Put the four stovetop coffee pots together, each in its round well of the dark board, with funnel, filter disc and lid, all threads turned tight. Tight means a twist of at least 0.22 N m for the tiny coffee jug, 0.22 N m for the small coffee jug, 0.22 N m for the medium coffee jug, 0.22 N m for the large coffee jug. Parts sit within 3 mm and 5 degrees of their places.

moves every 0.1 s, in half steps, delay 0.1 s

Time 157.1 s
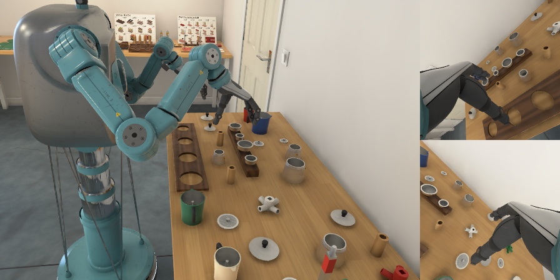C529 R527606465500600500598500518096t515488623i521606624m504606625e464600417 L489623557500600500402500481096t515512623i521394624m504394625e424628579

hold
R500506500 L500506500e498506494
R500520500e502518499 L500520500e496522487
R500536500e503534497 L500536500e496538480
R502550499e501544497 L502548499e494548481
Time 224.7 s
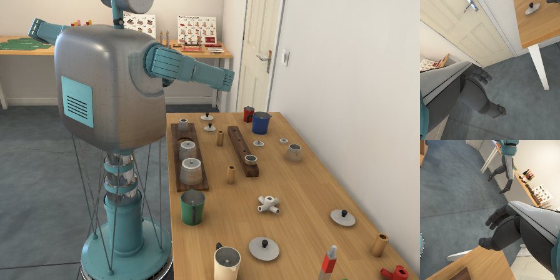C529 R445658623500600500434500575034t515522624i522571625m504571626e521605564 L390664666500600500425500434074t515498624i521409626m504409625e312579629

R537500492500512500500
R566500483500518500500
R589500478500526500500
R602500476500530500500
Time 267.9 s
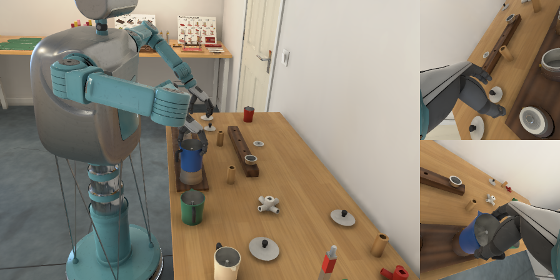C529 R494650498499600500588501452082t513498624i521596625m503595625e481586440 L500664608500600500405500532074t515498624i521409626m504409625e429580657

R498498501t500499500i500502500m500503500
R500494500t501494500i500503501m500507500
R500484500t502493500i500507500m501507500
R500474500500498500500t502495500i500504500
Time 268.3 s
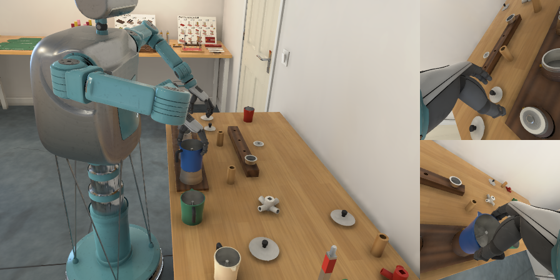C529 R494649498499600500588501452090t512495624i521599625m503599625e481585440 L500664608500600500405500532074t515498624i521409626m504409625e429580657

R501470502500490500500t502499500
R501472502500480500500
R500482500500464500500
R499494498500444500500e482472455
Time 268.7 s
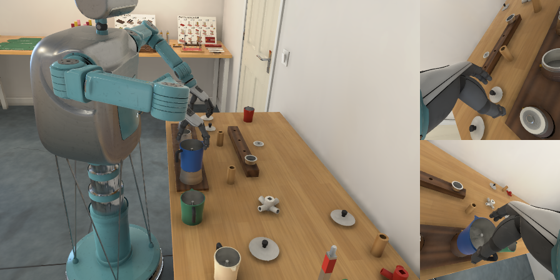C529 R494643499499600500591500459096t515490624i522603625m504604625e481581438 L500664608500600500405500532074t515498624i521409626m504409625e429580657

R499500498500418500500
R500500500500400500500e453472412
R500500500500392500500
R497500499502392499500e443472426
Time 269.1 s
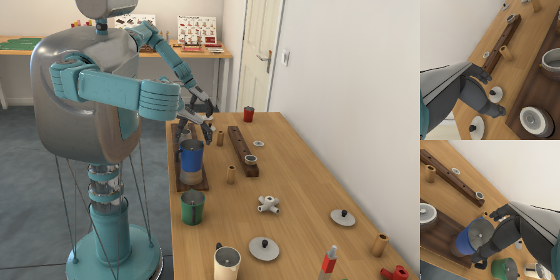C529 R494642499500600499597501525096t515490624i522603625m504604625e471574420 L500663608500600500405500532074t515498624i521409626m504409625e429580657

R497500499503400501500
R500500500501408502500
R502500499503424501500
R504498499502440499500
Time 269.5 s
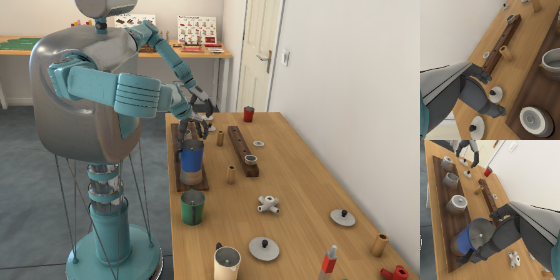C529 R493643498500600498562502579096t515490624i522603625m504604625e465568413 L500664608500600500405500532074t515498624i521409626m504409625e429579657

R504498499502448499500
R503500501499450498500e504508501
R503500501499444498500e505562490
R499502498498430501500e507594489
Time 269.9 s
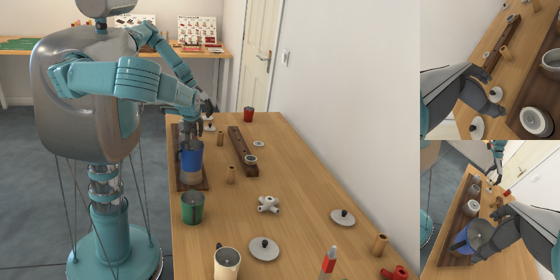C529 R494642499501600500525500597096t515490624i522603625m504604625e466563415 L500664608500600500405500532074t515498624i521409626m504409625e429579657

R499500498501420502500
R498500501501410502500
R499500503500398500500
R500500500500390500500
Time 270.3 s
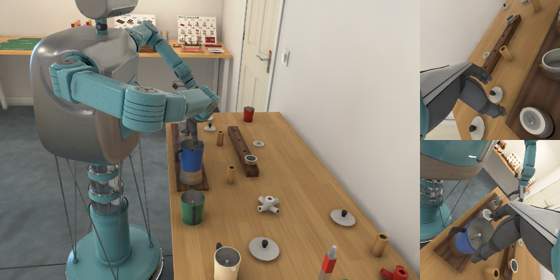C529 R494642498500600500459500591096t515490624i522603625m504604625e472581421 L500663608500600500405500532074t515498624i521409626m504409625e429580657

R500502500500390500500e545510582
R500502500500422500500
R500500500499466498500
hold
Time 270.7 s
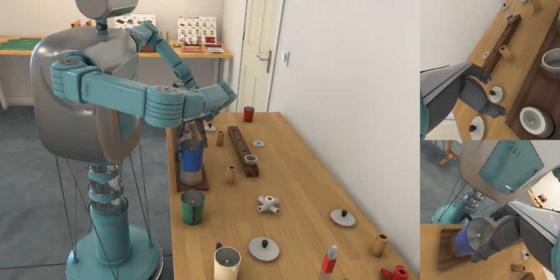C529 R494642499499600501412499547096t515490624i522603625m504604625e479583433 L500664608500600500405500532074t515498624i521409626m504409625e429580657

hold
hold
hold
R502514499t500506501i500497500m500496500
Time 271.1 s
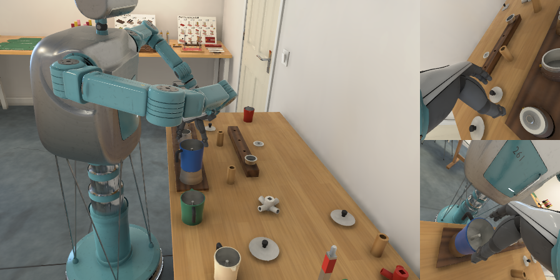C529 R494642499500600501411500546096t515490624i522603625m504604625e479582433 L500664608500600500405500532074t515498624i521409626m504409625e429580657

R501530497t500507501i500496500m500495500
R500536500t500506500i500495500m500494500
R500532500t500504500i500495500m500495500
R500518500t500499500i500495500m500494500
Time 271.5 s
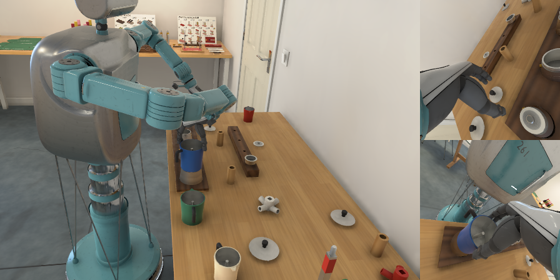C529 R494647498500600501411500546087t515497625i521598625m504599625e479585434 L500664608500600500405500532074t515498624i521409626m504409625e429580657

Ri499500500m500495500
R500502500i500501500m500499500
Rt500512501i500493501m500498500
Rt501523501i500485501m500494500
R500502500500502500500t501530500i499480501m500490500
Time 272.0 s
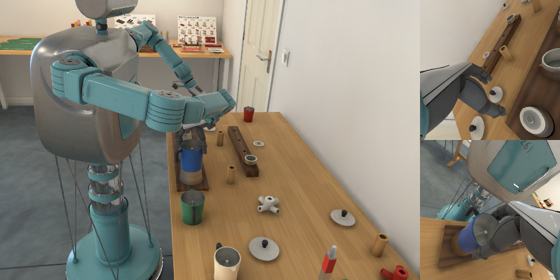C529 R494649498500600501411500546084t515497625i521596625m504595625e479587434 L500664608500600500405500532074t515498624i521409626m504409625e429580657

R500506500500510500500t501527500m500489500
R500512500500520500500t501527500i499480501m500489500
R500512500498536501500e487498473
R499512498498554501500e480494458
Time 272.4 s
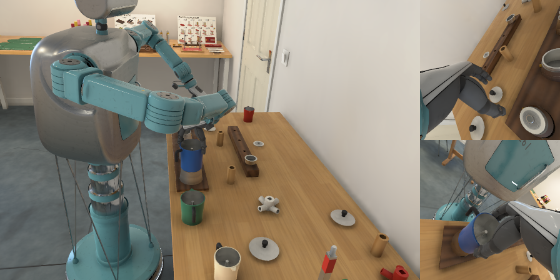C529 R494650498500600501415500553080t515500625i521595625m504594625e478587432 L500663608500600500405500532074t515498624i521409626m504409625e429580657

R499512498499578498500e468494439
R499512498499596498500e459488431
R500512500500598500500
R500512500500592500500e470466457
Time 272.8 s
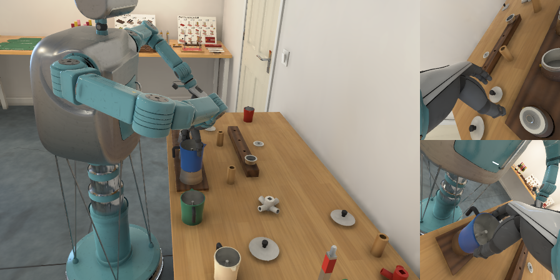C529 R494650498501600500455500589080t515499625i521595625m503594625e472584420 L500664608500600500405500532074t515498624i521409626m504409625e429580657

R500512500500582500500e478454471
R498512501501568502500e490456488
R498512501501560502500e497462499
R498512501499556503500
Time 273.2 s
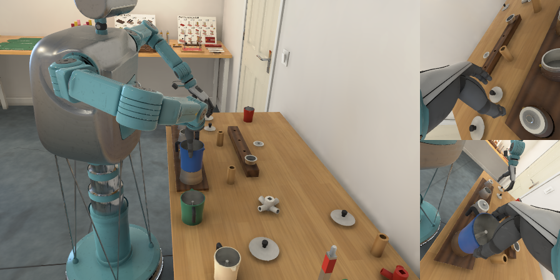C529 R494650498501600500513500599080t515499625i521594625m503593625e467575413 L499663608500600500405500532074t515498624i521409626m504409625e429580657

R496512501499560503500
R496512501498570501500t503529500i499482501m501491500
R498512501500578500500
R500512500500590500500
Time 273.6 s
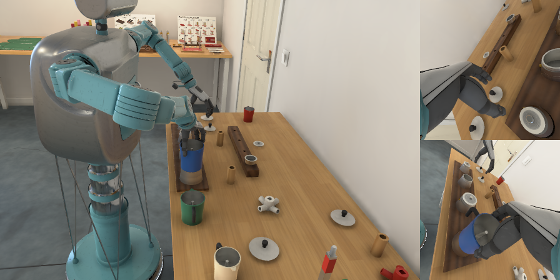C529 R494650498500600499556500583080t513499624i521594625m503593625e465577412 L500664608500600500405500532074t515498624i521409626m504409625e429580657

R501512502501602502500e531560545
R501512502501610502500e546552571
R501512502498610501500e551552587
R501512502498610501500e546554599
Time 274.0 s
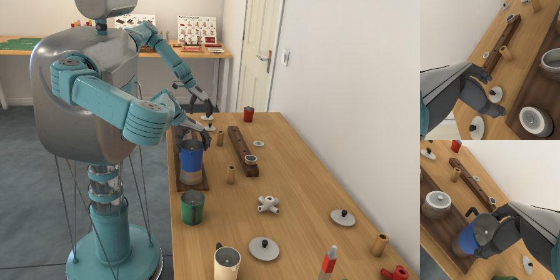C529 R494650498500600500597500525080t514499624i521594626m504593625e470589419 L499663608500600500405500532074t515498624i521409626m504409625e429580657

R501512502498608501500e543530604
R501512502498574501500e531502572
R501510502498530501500
hold
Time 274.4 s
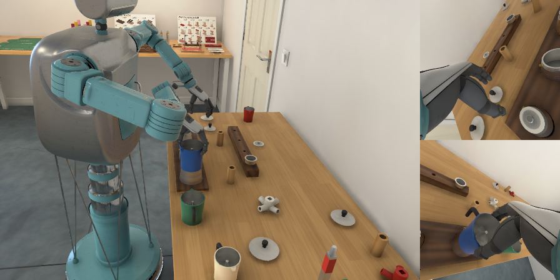C529 R494650499500600500589500454080t513499624i521594626m503593625e479594439 L499664608500600500405500532074t515498624i521409626m504409625e429580657

hold
R503504501t503524501i500484501m501493500e503494501
R503498501t501510501i500494501m500497500e504484501
Rt499500500i499500500m500501500e502488499
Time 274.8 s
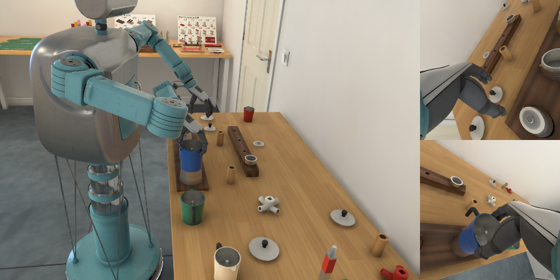C529 R494650499500600499589500454080t514499624i522594626m504593625e480592439 L499664608500600500405500532074t515498624i521409626m504409625e429580657

R502496499t499499500i499501500
R500486500t500499500i500501500m500502500
R500474500502500499500t500499500i500502500m500502500
R500468500503492501500t500497500i500504500m500505500
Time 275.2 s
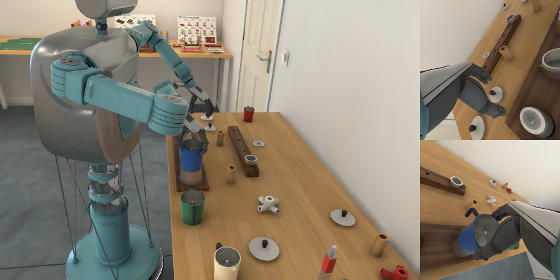C529 R494649499500600499589500454085t513496624i521596625m503595625e480591439 L500663608500600500405500532074t515498624i521409626m504409625e429579657

R503470501501482502500t501494499i500505500m500508500
R503480501500466500500t502495500i500505500m501506500
R500492500500450500500e486472456
R499498498500426500500t501500500e472468433
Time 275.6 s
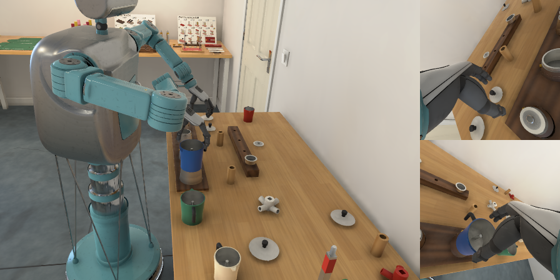C529 R494643499499600500594501467096t514490624i521602625m503603626e479587435 L500664608500600500405500532074t515498624i521409626m504409625e429579657

R497500499500406500500
R497500499500396500500
R500500500501394502500e446468423
R500500500501400502500
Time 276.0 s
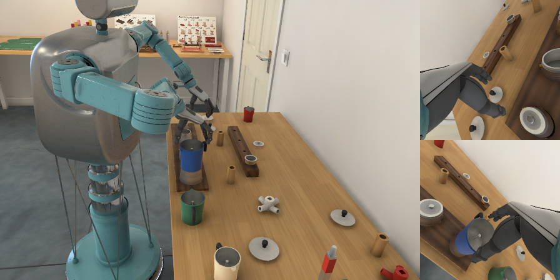C529 R494643498499600499592501540096t515490624i521603625m504603626e468579415 L500664608500600500405500532074t515498624i521409626m504409625e429580657

R500500500503406501500
R500500500503416501500e486456488
R502500499502428499500
R504500499502436499500
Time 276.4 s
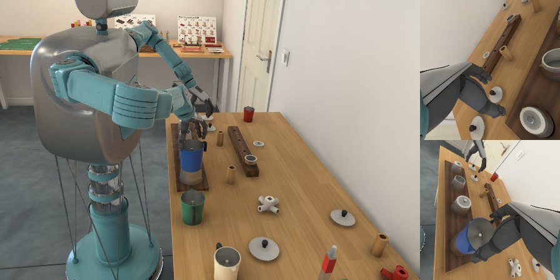C529 R494643498499600499547501588096t515490624i521603625m504603626e465570412 L500663608500600500405500532074t515498624i521409626m504409625e429579657

R504500499500436500500e509514508
R502500499500430500500e510556505
R498500501500424500500e514576512
R498500501500414500500
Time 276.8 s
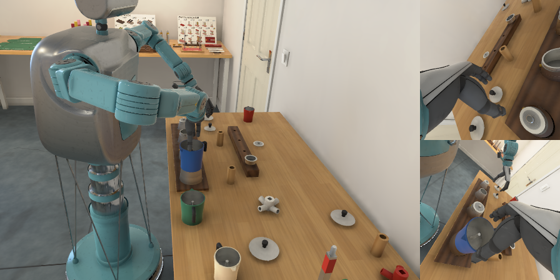C529 R494643498500600499506501600096t515490624i521603625m504603626e466575413 L500664608500600500405500532074t515498624i521409626m504409625e429580657

R498500501500404500500
R501500502502424499500
R500500500500464500500
hold
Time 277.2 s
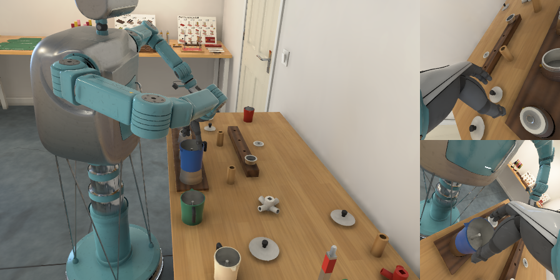C529 R494642499500600500445500583096t515490624i521603625m504603626e473585422 L500664608500600500405500532074t515498624i521409626m504409625e429580657

hold
R500504500t500501501i500499500
R500516500t500508501i500495500m500496500
R500528500t500507501i500494500
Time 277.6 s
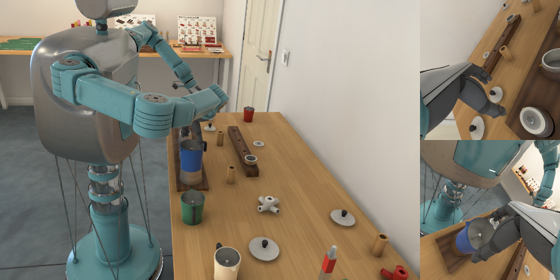C529 R494643498500600499444501583096t515490624i521602625m504603626e473585422 L500664608500600500405500532074t515498624i521409626m504409625e429580657

R500534500t501505500i500495500m500496500
R500532500i500499500m500495500
R500522500t500497500e501504502
Rm500495500
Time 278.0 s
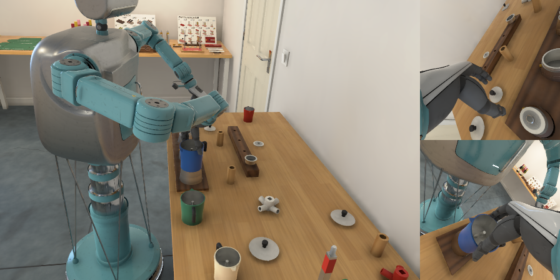C529 R494649498500600499444501583088t515495625i521598625m504597625e473588423 L500664608500600500405500532074t515498624i521409626m504409625e429580657

Rt500503501i500494501m500498500
Rt500520503i500485502m500494500
R499506498500510500500t501536502i499476501m500489500
R499512498500522500500t502540500i499473500m500487499
